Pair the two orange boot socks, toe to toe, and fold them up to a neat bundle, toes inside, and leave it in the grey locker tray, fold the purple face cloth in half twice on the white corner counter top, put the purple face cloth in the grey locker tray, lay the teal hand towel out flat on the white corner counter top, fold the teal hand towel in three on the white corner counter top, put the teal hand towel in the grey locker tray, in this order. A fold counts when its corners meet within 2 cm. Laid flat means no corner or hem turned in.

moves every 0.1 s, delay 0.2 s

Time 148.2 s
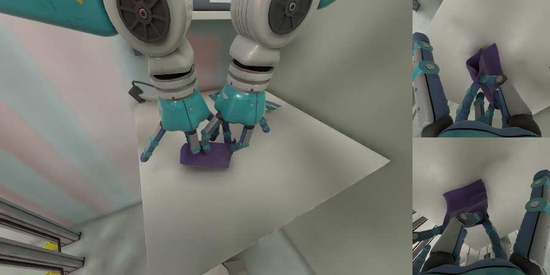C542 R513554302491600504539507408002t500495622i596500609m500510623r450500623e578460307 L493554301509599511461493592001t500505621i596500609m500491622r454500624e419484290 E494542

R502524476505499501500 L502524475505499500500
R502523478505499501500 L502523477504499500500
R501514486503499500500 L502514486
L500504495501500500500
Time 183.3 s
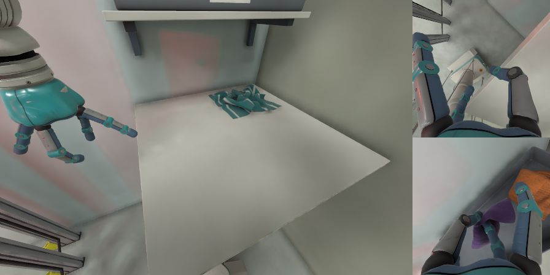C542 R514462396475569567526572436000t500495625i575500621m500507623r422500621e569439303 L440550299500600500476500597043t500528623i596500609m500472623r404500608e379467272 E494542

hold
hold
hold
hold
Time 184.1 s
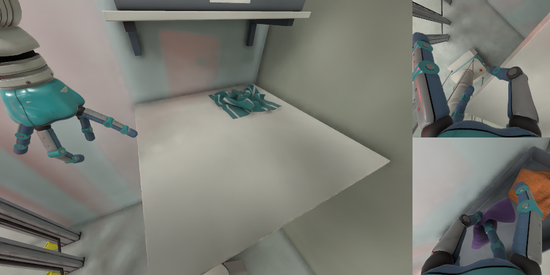C542 R514462396475569567526572436000t500495625i575500621m500507623r422500621e569439303 L440550299500600500476500597043t500528623i596500609m500472623r404500608e379467272 E494542

hold
hold
hold
hold
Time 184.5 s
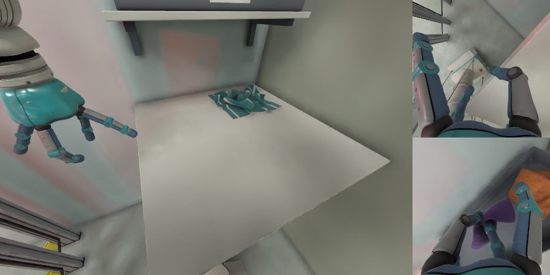C542 R514462396475569567526572436000t500495625i575500621m500507623r422500621e569439303 L440550299500600500476500597043t500528623i596500609m500472623r404500608e379467272 E494542

hold
hold
hold
hold
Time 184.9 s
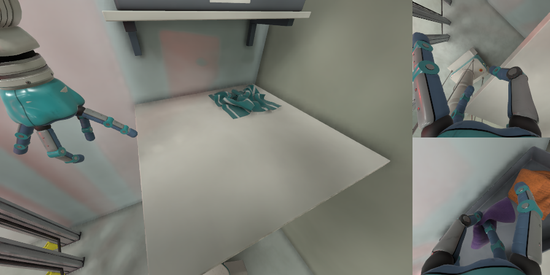C542 R514462396475569567526572436000t500495625i575500621m500507623r422500621e569439303 L440550299500600500476500597043t500528623i596500609m500472623r404500608e379467272 E494542

hold
hold
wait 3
R501498499
R504498498 L502498500 B500500502
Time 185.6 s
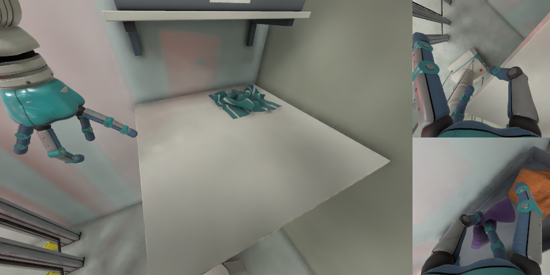C542 R514462396475569567526572436000t500495625i575500621m500507623r422500621e569439303 L440550299500600500476500597043t500528623i596500609m500472623r404500608e379467272 E494542

R504498498500501500500 L502498501500501500500 B500500504
R504498499 L502499501 B500500508
R503498498 L502499500 B500500511
R505498497500501500500 L502499500500501500500 B500500514
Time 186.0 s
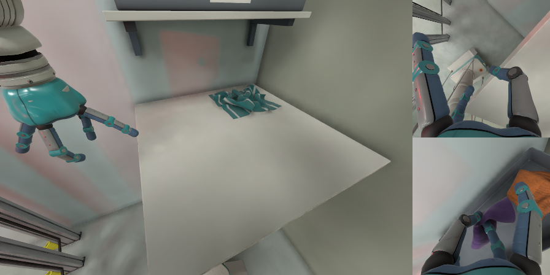C543 R515462396476570568525572435000t500495625i575500621m500507623r422500621e571439302 L440550299500600500477500597043t500528623i596500609m500472623r404500608e379467272 E494542

R509498497 L504498502 B500501516
R513498498500502500500 L506498504500502500500 B500502517
R516499498500503500500 L507498505500503500500 B500502518
R518499497500503500500 L508499505501503500500 B500503519
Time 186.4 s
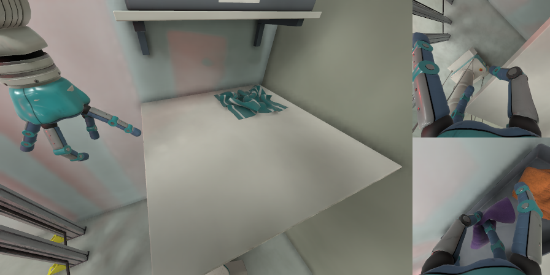C542 R518461395477570568525572435000t500495625i575500621m500507623r422500621e573438302 L442550300500600500478500598043t500528623i596500609m500472623r404500608e381467274 E494542

R520498495501503500500e518494496 L509499506501503500500 B500504521
R522498495501504500500 L510498506500504500500 B501505522
R523498495500504501500 L511498506500504500500 B501506522
R524498495499504500500 L512499507500504500500 B500507522
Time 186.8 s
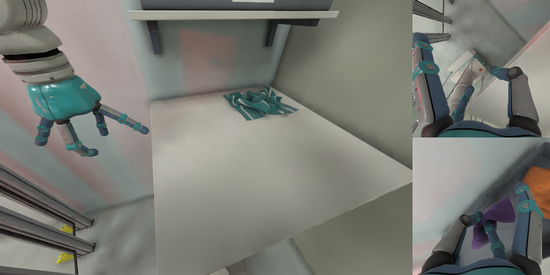C542 R526461395480569569521572434000t500495625i575500621m500507623r422500621e580437300 L445550303500600500483500599043t500528623i596500609m500472623r404500608e384468277 E494542

R526498493500504500500 L513499507500505500500 B500508524
R525497492501504500500 L512498506500504500500 B500509525
R525499493500505500500 L512499506500504500500 B500510523
R527499493499505500500 L514499507500505500500 B499511523
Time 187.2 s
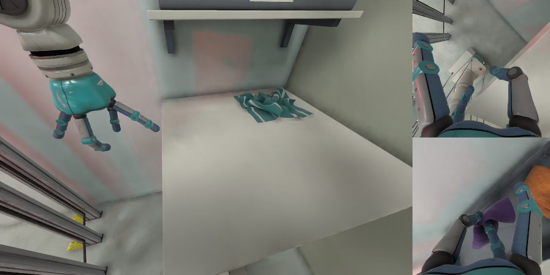C542 R536461392484569570517572433000t500495625i575500621m500507623r422500621e589435298 L450550306500600500490500599043t500528623i596500609m500472623r404500608e388469280 E494542

R527498491500505500500 L514498507501505500500 B499512522
R527497490500505500500 L514498505501505500500 B499513523
R524498490500504500500 L512499505500504500500 B499514521
R523499491500504500500 L512499505500504500500 B499515520
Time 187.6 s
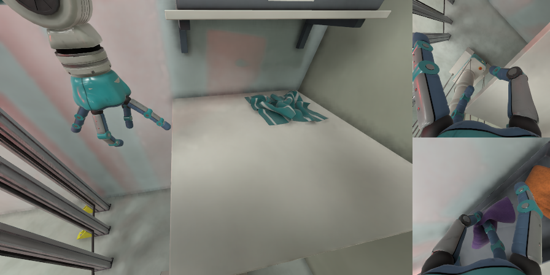C542 R548461389489569571512572432000t500495625i575500621m500507623r422500621e598434294 L456549309500600500497500600043t500528623i596500609m500472623r404500608e393470283 E494542

R523499491500504500500 L512498505500504500500e514498507 B499516519
R521498490500504500500 L511498504500504500500 B498517517
R520498490500504500500 L511498503500504500500 B498517516
R517498491500503500500 L509499502500503500500 B499518518
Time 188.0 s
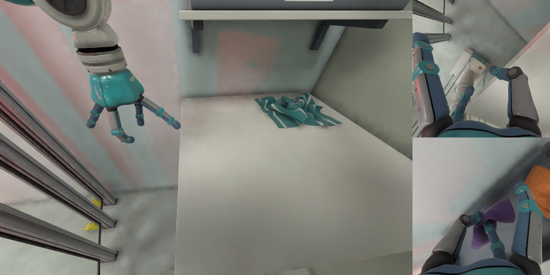C543 R558462386493570572508572431000t500495625i575500621m500507623r422500621e605434291 L461550312500600500503500600043t500528623i596500609m500472623r404500608e399470285 E494542

R513498493500502500500 L507499502500502500500 B500519514
R513499494500502500500 L507499502500502500500 B500519509
R515499492500503500500 L508498502501503500500 B500520506
R513498492 L507498501 B500520505
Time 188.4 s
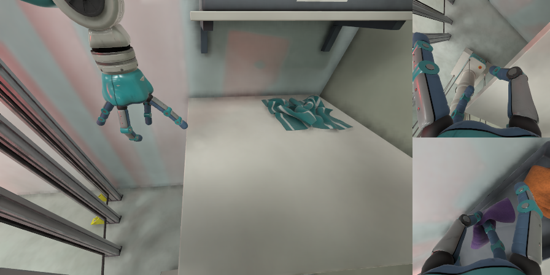C543 R565462383496570572505572431000t500495625i575500621m500507623r422500621e611433287 L465550313500600500507500600043t500528623i596500609m500472623r404500608e402471287 E494542

R508497495500501500500 L504499501500501500500
R505498497500501500500 L503499501500501500500
R504499498 L503499500500501500500
R503498497
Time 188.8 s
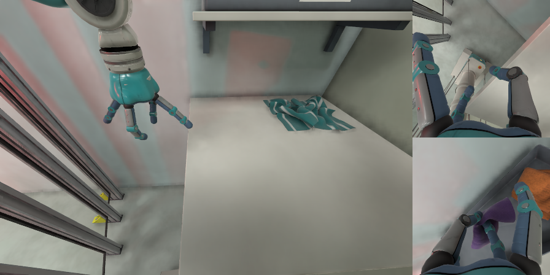C542 R570462381498570572503572430000t500495625i575500621m500507623r422500621e614433285 L467550314500600500510500600043t500528623i596500609m500472623r404500608e405471288 E494542

R501498497500501500500 L501498499
R501498498
hold
hold
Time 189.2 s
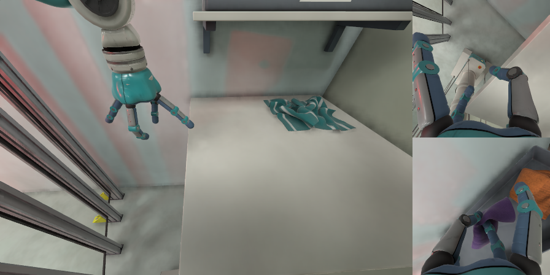C542 R571462380499570572502572430000t500495625i575500621m500507623r422500621e615433285 L468550314500600500511500599043t500528623i596500609m500472623r404500608e405471288 E494542

hold
hold
B500500500
hold
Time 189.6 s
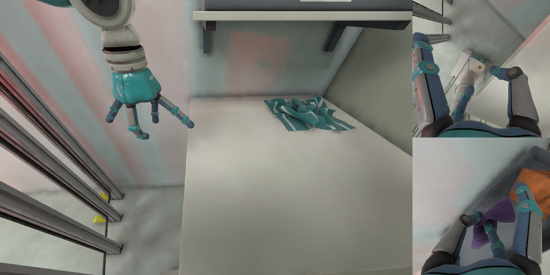C542 R571462380499570572502572430000t500495625i575500621m500507623r422500621e615433285 L468550314500600500511500599043t500528623i596500609m500472623r404500608e405471288 E494542

hold
hold
hold
R501499499
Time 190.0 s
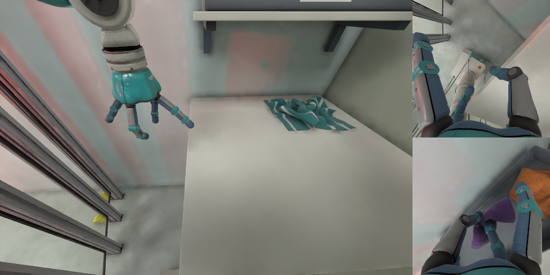C542 R571462380499570572502572430000t500495625i575500621m500507623r422500621e615433285 L468550314500600500511500599043t500528623i596500609m500472623r404500608e405471288 E494542

hold
hold
hold
hold
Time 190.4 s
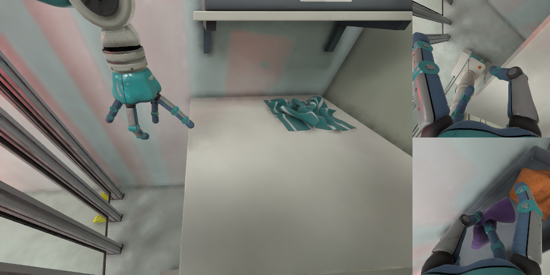C542 R571462380499570572502572430000t500495625i575500621m500507623r422500621e615433284 L468550314500600500511500599043t500528623i596500609m500472623r404500608e405471288 E494542

hold
R501499500491500500500
R502500502482500500500
R501500503479500501500 L500499500
